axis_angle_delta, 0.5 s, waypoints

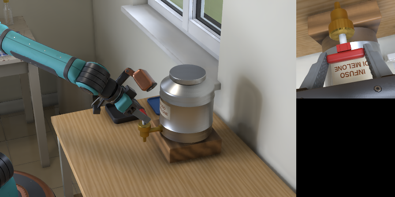R 675 -130 1001, 66 26 -71, -36 93 0, 59. Camera 767 -1520 1843, -5 87 -49, 100 5 -1

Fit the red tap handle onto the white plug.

position: 0.0 0.0 0.0; rotation: -0.36 0.92 0.14 0.3; gripper: 8.0
